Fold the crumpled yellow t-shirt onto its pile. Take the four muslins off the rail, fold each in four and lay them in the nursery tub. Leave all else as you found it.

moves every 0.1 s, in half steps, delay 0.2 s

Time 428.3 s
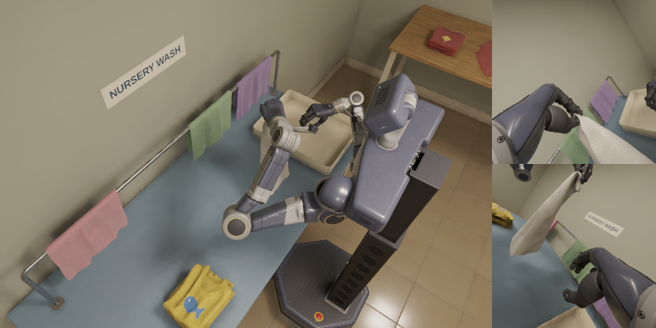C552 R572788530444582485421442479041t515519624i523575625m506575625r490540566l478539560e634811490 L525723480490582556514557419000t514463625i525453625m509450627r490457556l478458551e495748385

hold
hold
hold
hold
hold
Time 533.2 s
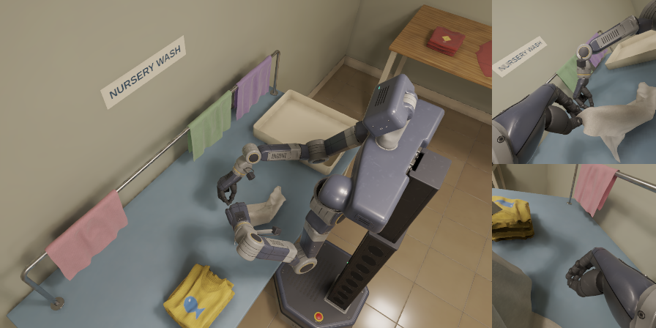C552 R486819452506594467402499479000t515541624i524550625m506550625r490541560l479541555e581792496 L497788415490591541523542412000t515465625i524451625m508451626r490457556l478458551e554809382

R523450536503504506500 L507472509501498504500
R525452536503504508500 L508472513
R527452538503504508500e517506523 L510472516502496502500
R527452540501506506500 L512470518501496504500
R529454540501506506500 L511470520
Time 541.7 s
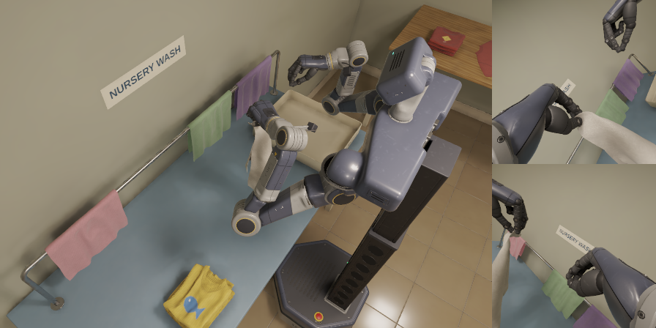C552 R543706507446584488416448514000t515541624i523550625m506550625r490541560l479541555e598751531 L510707459466584543525552418000t515465625i524451625m508451626r490457556l478458551e504742387

hold
hold
hold
hold
R505520497492504499500t500502500m500499500e523522491 L493506505502492498500
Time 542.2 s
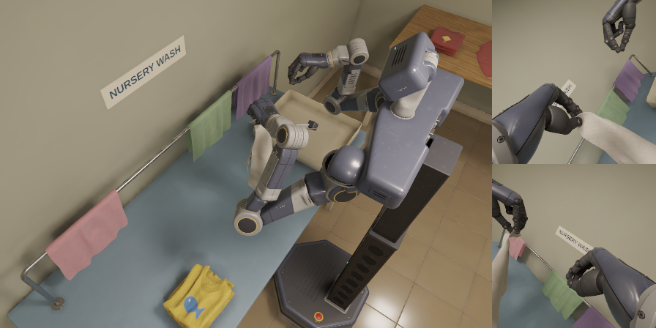C552 R543706507446583488416448514000t515541624i523550625m506550625r490541560l479541555e599751531 L510706459466583543525552418000t515465625i524451625m508451626r490457556l478458551e505742387

R504542499484510498500t500496500i501505501m501506501r500500502l500499501e545546480 L482516514505484495500
R504550501482512500500t500485501i502515502m501517501l500500502e547556464 L477520517505482493500
R504550501482510500500t500478501i502521501m501524501r500501503l500500502 L477518517505482493500
R502550498482510500500t500482500i500519499m500518500r500500502l500500502 L480518515505482493500
R503548496482512500500r500500502 L480518513505482493500
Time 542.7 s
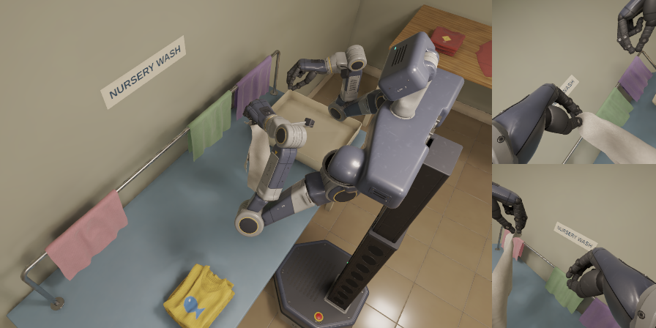C552 R544715507446582482417451526013t515532625i525560627m507561626r490541562l478540556e608762524 L506710462465584542536553423000t515465625i524451625m508451626r490457556l478458551e507747388

R503548496480512497500i499505499l500500501 L480518513505482493500
R503548496480512497500r500499501l501500501 L480516513507482493500
R502548498482512500500r500499501 L482516514507482493500
R500546498482512500500l501499501 L482516514505482495500
R500546498482512498500r500500501 L482514514505480495500
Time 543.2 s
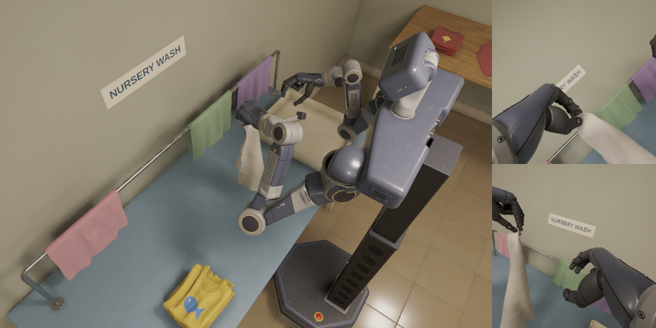C552 R543729506445579473420459543041t515519624i524575625m507575626r490541565l478540559e618774505 L499715466464584540553554434000t515465625i524451625m508451626r490457556l478458551e511751391

R501546496482510498500r500500501 L482514514505480493500
R501546496482510500500 L484514514505482493500
R500546498480512499500 L486512512505482493500
R501544496480512499500 L486512510505482493500
R501542496482512500500 L486512510505482493500
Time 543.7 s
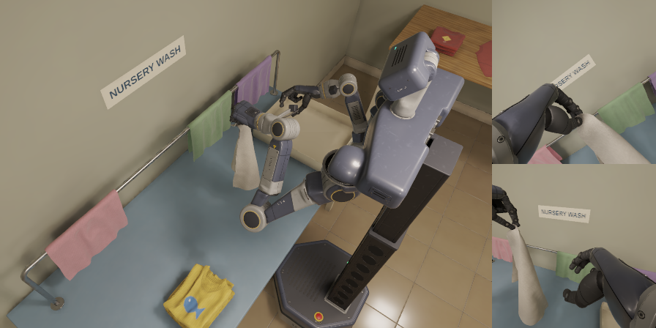C552 R543742505443574465425469558041t515518624i524575625m507575626r490540566l479539559e629779486 L494720470463585538567552447000t515465625i524451625m508451626r490457556l478458551e512753396

R501542496482512498500 L488510511505482493500e498498512
R501542496482512500500 L488510511507480495500e498498514
R501542496485512504500 L489508509506480497500
R499542494487510506500 L491508509506480499500
R499542492489510509500 L491508509506478499500
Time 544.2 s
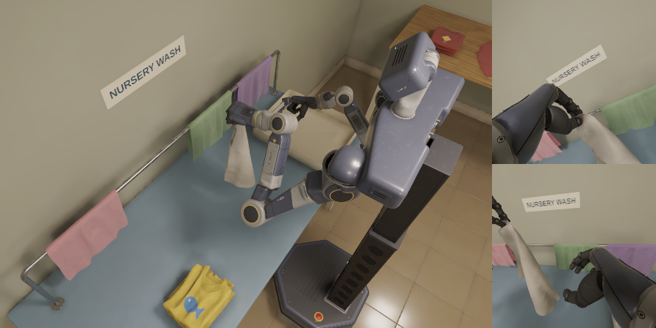C552 R542754504439568459432481571041t515518624i524575625m507575626r490540566l479539559e638778470 L489723473462585536578550463000t515465625i524451625m508451626r490457556l478458551e512754400

R499540492489510509500 L493510509506478499500
R497540492489512509500 L493508509506478499500
R495540491489512509500 L492508511506478499500
R495540489489510509500 L492508511506480501500
R493540489491510509500 L493506509506480501500
